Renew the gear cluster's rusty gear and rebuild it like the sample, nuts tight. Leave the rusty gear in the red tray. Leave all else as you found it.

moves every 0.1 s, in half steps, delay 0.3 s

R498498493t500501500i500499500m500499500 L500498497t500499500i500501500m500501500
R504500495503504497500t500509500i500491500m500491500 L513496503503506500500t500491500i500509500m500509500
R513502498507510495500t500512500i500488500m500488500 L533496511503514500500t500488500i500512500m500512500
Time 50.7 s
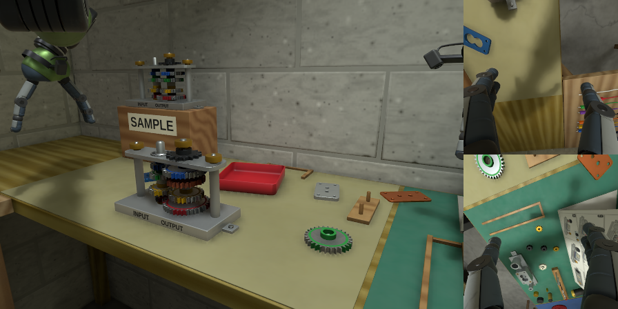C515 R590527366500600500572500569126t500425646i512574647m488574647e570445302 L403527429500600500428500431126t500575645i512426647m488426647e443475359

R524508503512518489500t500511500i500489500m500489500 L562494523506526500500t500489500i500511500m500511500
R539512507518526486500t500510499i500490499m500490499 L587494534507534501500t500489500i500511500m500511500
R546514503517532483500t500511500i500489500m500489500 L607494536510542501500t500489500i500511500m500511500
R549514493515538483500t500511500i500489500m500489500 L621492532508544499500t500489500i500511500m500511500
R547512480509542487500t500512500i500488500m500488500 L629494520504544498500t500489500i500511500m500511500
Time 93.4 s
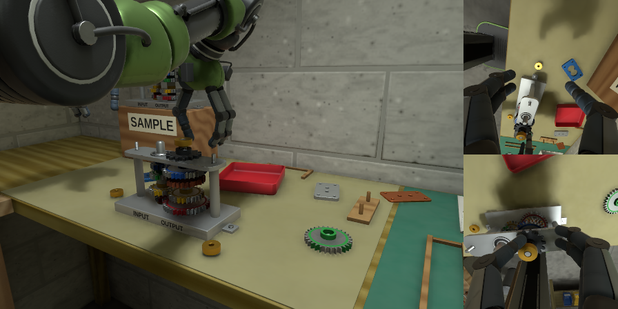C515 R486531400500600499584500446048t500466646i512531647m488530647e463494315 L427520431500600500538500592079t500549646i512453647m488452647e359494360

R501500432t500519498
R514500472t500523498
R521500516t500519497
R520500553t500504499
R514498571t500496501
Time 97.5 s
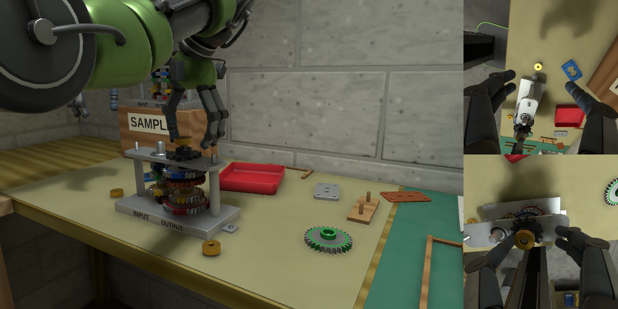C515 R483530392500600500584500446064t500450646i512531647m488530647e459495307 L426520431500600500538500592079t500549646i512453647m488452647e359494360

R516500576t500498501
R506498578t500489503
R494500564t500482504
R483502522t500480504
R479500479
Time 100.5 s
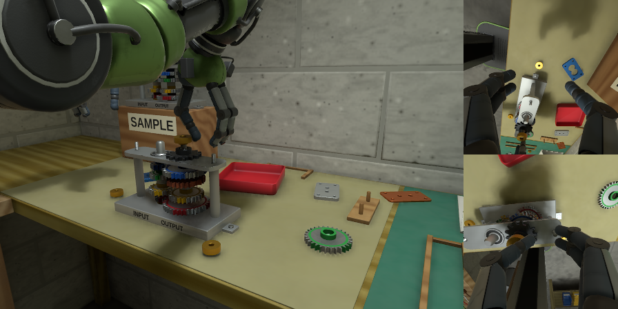C515 R488529396500600500584500446031t500482642i512531647m488530647e462494313 L427520430500600500538500592079t500549646i512453647m488452647e360494360

R466498484t500505499
R472500481t500505499
R476500484
R482500490
Rt500501500
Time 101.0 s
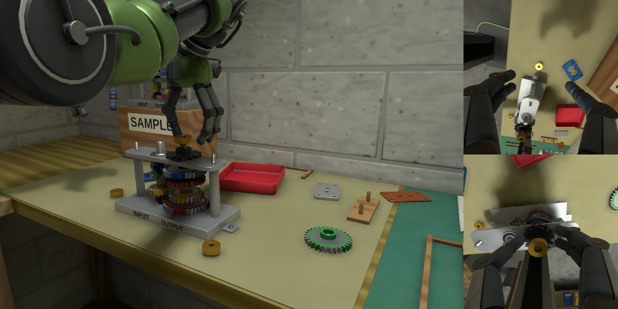C515 R481530400500600500584500446046t500466646i512530647m488530647e462494314 L426520430500600500538500592079t500549646i512453647m488452647e359494360

R495498496
hold
Rt500504500i500496500m500496500
Rt500512500i500488500m500488500
Rt500512500i500488500m500488500
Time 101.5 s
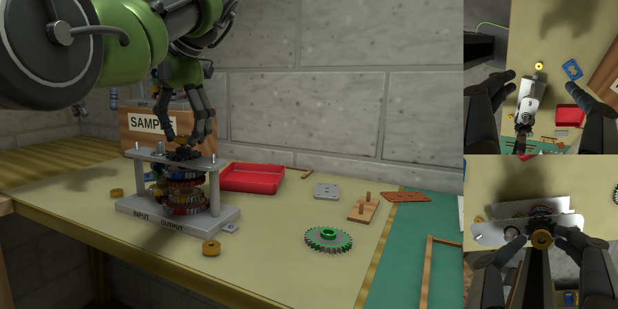C515 R478530398500600500584500446044t500469645i512530647m488530647e461494311 L427520430500600500538500592079t500549646i512453647m488452647e359494360

Rt500504499i500497499m500496499
Rt500514494i500490496m500488496
Rt500527487i500481492m500478491
R498498499t500533482i500475489m500473488
R498494499m500472488
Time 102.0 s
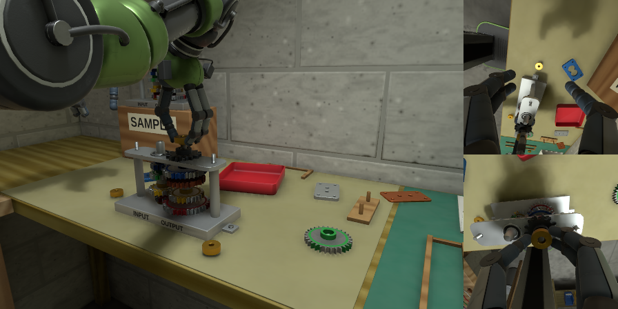C515 R478530398500600500584500446026t500478645i512521646m488522647e461494311 L427520430500600500538500592079t500549646i512453647m488452647e359494360

R500490497t500532483i500474489m500471487
R500490497t500529485i500476490m500472488
Rt500524490i500480493m500477491
Rt500522491i500482494m500478492
hold
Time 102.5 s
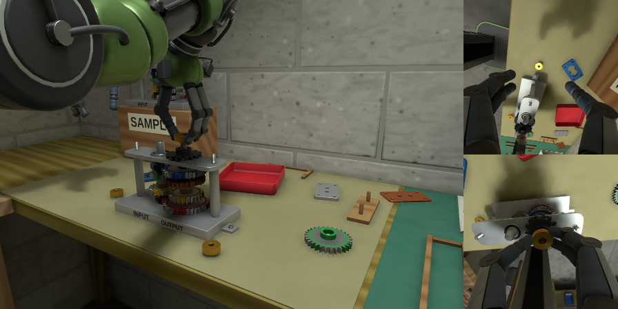C515 R478529398500600500584500446023t500481643i512520645m488521646e461494311 L427520430500600500538500592079t500549646i512453647m488452647e359494360

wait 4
R498498496
hold
hold
hold
R505478497500504500500 L516502488500502500500
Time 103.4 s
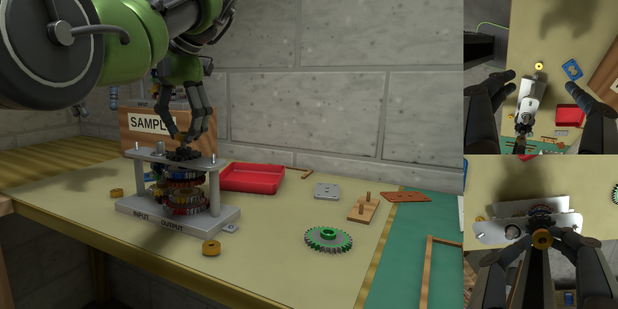C515 R478529398500600500584500446023t500480644i512520646m488521646e461494311 L427520430500600500538500592079t500549646i512453647m488452647e359494360

R515464495500510500500 L535506475500504500500
R539466492500522500500t500524490i500480492m500477490 L563512459500506500500
R563486486500534500500 L582516447500508500500
R582504482500542500500t500525489i500479492m500475490 L595518440500508500500
R591514481500544500500t500528486i500476490m500473488 L599520436500510500500
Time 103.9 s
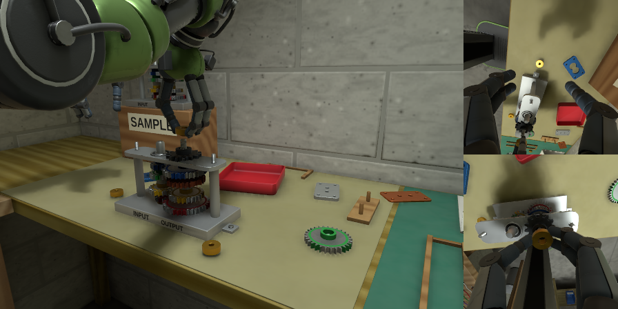C515 R479525397500600500583500444023t500480644i512520646m488521646e461494311 L430521428500600500540500592079t500549646i512453647m488452647e360494361

R594526481501546498500t500532483i500474488m500470486 L602522433500510500500
R592540480501546498500 L602522433500510500500
R587564480500542497500t500531484 L604520434498510499500
R574586483498536499500 L601520434498510499500
R557606486498528499500 L601520434498510499500
